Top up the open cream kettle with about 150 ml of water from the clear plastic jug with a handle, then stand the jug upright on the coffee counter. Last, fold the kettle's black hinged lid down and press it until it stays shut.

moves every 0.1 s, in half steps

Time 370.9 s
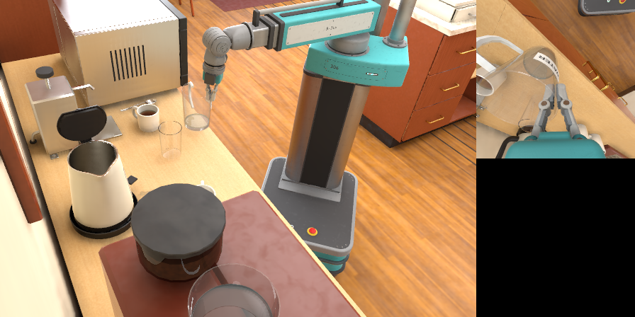C541 R491693543494600501597506475003e515643554

R500544500e500544500
R500526500e500528500
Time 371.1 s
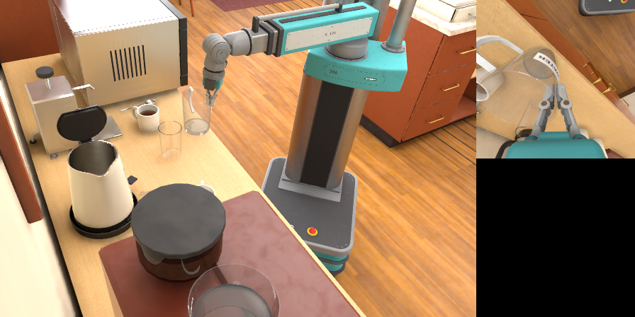C541 R491698543494600501597506475003e515648554

Re500510500
hold
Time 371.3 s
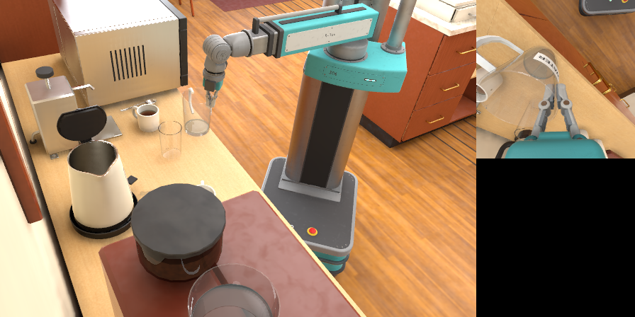C541 R491698543494600501597506475003e516649554

hold
hold
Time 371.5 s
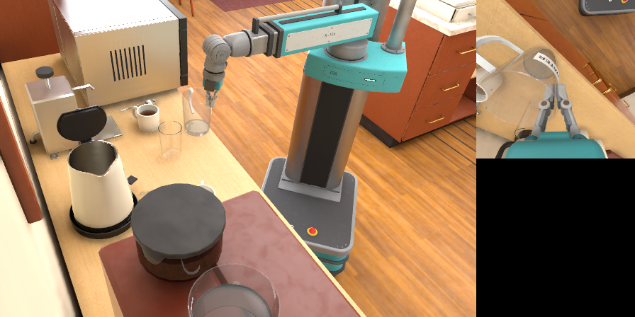C541 R491698543494600501597506475003e516649554

hold
R500502500500500500530
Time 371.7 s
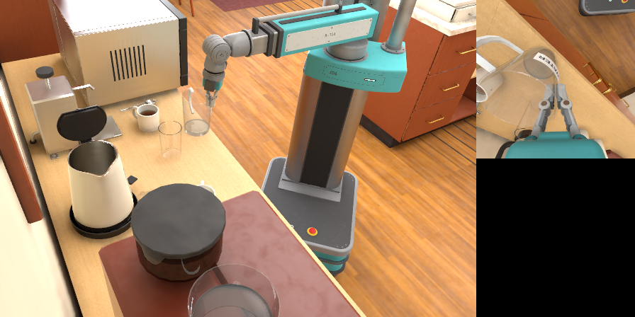C541 R491698543494600501597506475003e516649554

hold
hold
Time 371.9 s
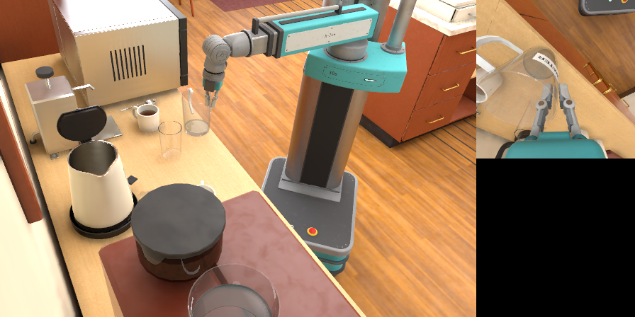C541 R491698543494600501597506475013e515650554

hold
hold
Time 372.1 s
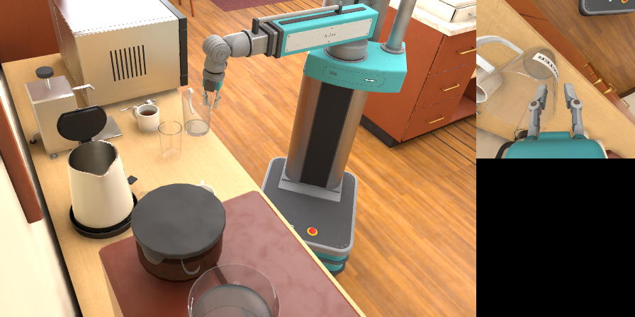C541 R491698543494600501597506475029e516649554

hold
hold
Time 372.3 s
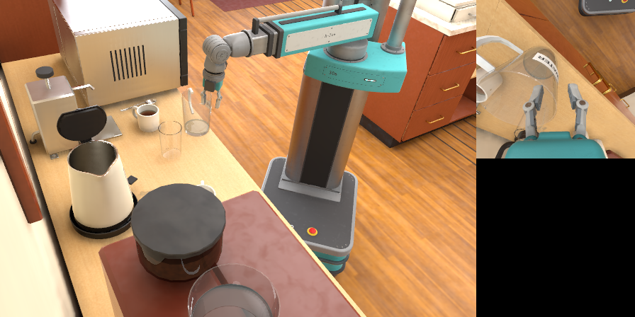C541 R491698543494600501597506475036e516649554

hold
hold
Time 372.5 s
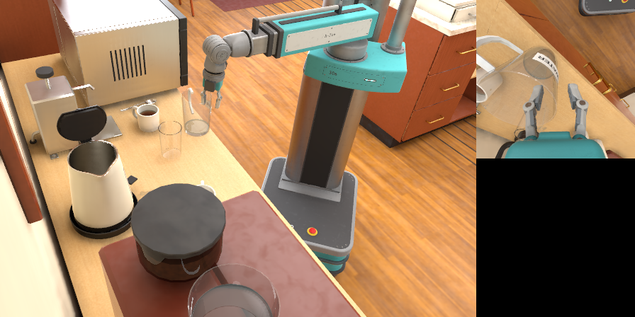C541 R491698543494600501597506475036e516649554

hold
R500496500
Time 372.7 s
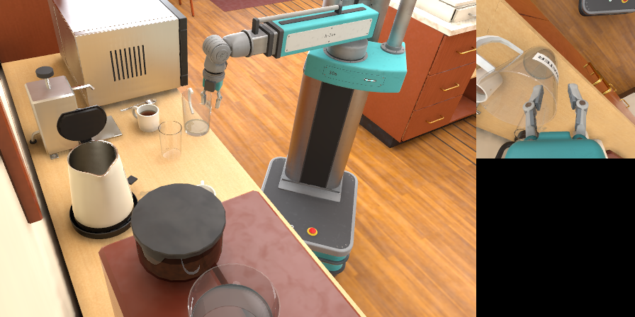C541 R491698543494600501597506475036e516649554

R500484500e500484502
R500470500e500470502
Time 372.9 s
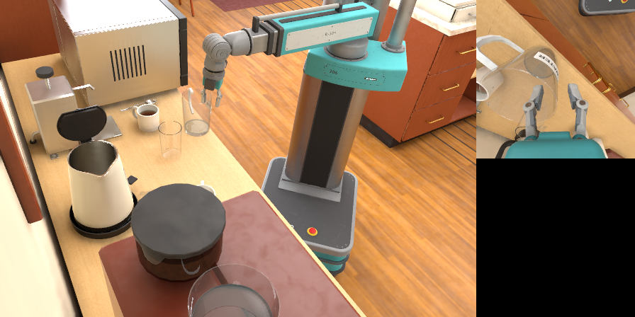C541 R491696543494600501597506475036e516648554

R500456500e500460502
R500446500e500456500
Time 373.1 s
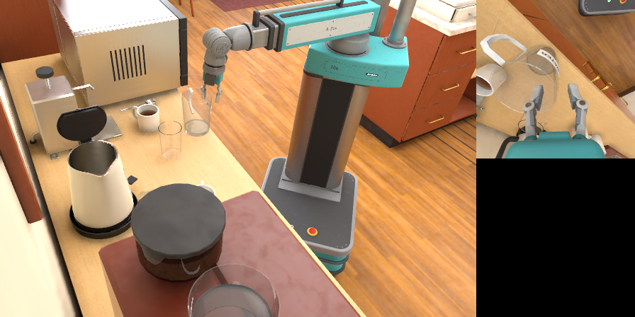C541 R491691543494600501597506475036e516644554

R500442500e502456500
R500444500e500456500
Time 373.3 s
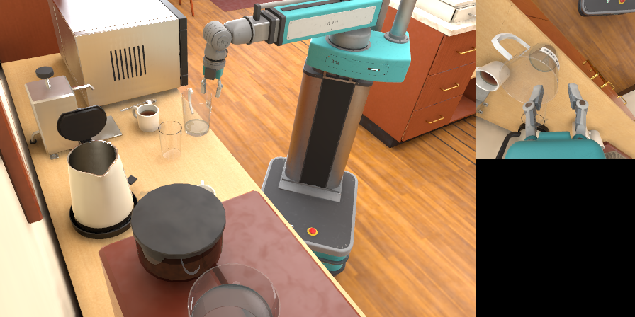C541 R491686543494600501597507475036e516639554

R500442500e500456502
R500444500e500456502
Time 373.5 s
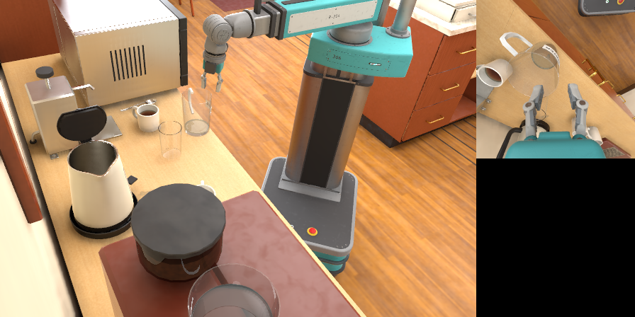C541 R491681543494600501597507475036e516634554

R500442500e500456502
R500444500e500456502
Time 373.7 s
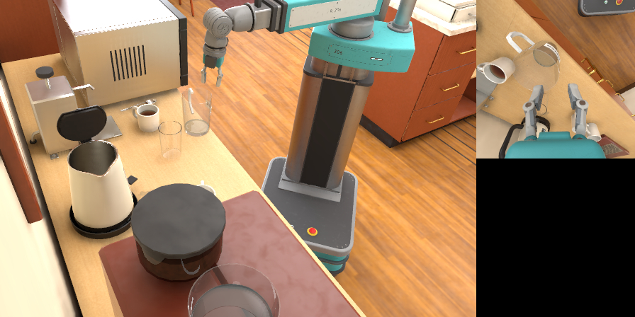C541 R491676543494600501597507475036e516629554

R500452500e500456502
R500466500e498466501
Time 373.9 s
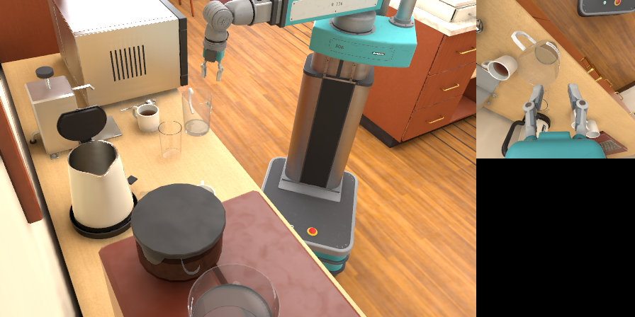C541 R491671543494600501597506475036e516624554

hold
R500498500
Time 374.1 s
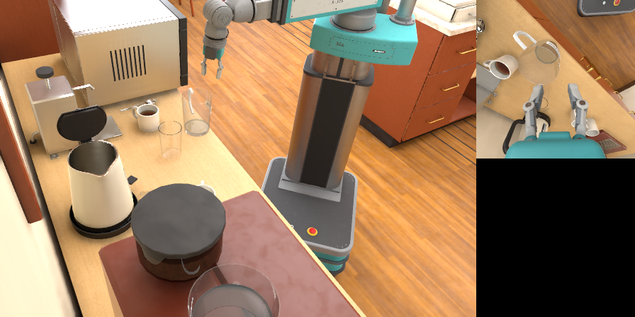C541 R491671543494600501597506475036e515622554

hold
hold
